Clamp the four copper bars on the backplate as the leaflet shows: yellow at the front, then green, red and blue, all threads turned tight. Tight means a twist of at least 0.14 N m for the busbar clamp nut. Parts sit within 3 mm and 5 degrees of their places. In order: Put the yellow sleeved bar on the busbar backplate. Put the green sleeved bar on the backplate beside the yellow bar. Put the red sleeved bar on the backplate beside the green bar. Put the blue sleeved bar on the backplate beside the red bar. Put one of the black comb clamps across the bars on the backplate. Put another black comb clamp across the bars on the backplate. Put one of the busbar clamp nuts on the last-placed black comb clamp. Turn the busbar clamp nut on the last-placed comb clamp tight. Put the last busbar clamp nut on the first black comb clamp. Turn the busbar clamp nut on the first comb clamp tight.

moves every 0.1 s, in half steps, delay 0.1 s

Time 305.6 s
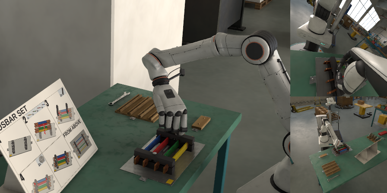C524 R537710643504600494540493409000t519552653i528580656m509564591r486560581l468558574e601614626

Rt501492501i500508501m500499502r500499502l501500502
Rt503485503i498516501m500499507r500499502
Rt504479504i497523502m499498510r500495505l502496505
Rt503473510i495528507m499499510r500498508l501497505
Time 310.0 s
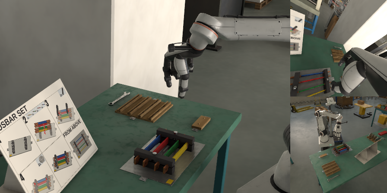C524 R533658633502600503448499586045t522521676i522612676m509562606r486557593l470556585e657600600

R488498462498434504500
R487498464495434504500
R486498466495438504500
R489496474498450504500
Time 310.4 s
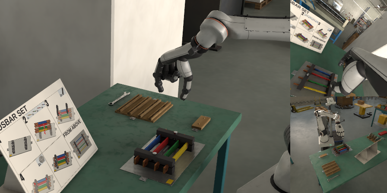C524 R530659625501600502413500550045t521521676i522612676m509562606r486557593l470556585e663602599

R492498480498462504500
R493498483496468503500
R493498483496468503500
R493498483497468501500
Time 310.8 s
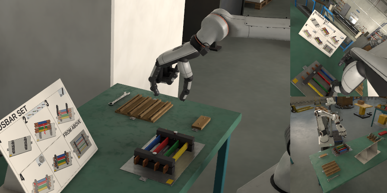C524 R528658620500600501403499524045t522521676i522612676m509562606r486557593l470556585e663602597

R493498483497468501500
R493500483497468501500
R494498481497466501500
R490498475497454501500
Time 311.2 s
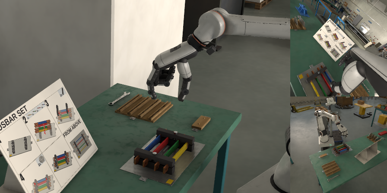C524 R526658616500600501400500502045t522521676i522612676m509562606r486557593l470556585e661601597

R487500469496442498500
R484500465496436498500
R484498465497434501500
R485498463497434501500
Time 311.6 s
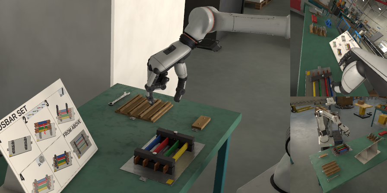C524 R523658608500600500412500452045t522521676i522612676m509562606r486557593l470556585e649599600

R485500463496434498500
R484500465497434496500
R484500465497436496500
R485500463496436498500
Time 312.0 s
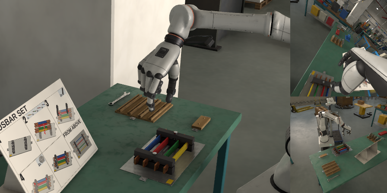C524 R519658601500600500442500419045t522521676i522612676m509562606r486557593l470556585e636600603

R487500464497436496500
R485498463499434497500
R485498463499434497500
R485500463499436497500
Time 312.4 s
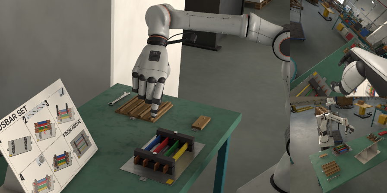C524 R515658592500600500494500400045t522521676i522612676m509562606r486557593l470556585e613605607

R487500464500436496500
R488500467500442496500
R489500472500454496500
R497500485500474496500
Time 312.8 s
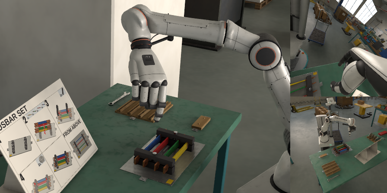C524 R512658585500600499534500406045t522521676i522612676m509562606r486557593l470556585e599611606

hold
hold
R503498499
hold
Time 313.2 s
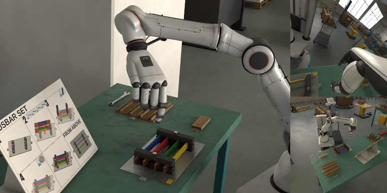C524 R512658584501600500540499409045t522521676i522612676m509562606r486557593l470556585e594614605

hold
hold
hold
hold
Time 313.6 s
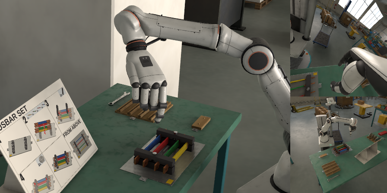C524 R512658584502600500540499408045t522521676i522612676m509562606r486557593l470556585e594615605

hold
hold
hold
hold
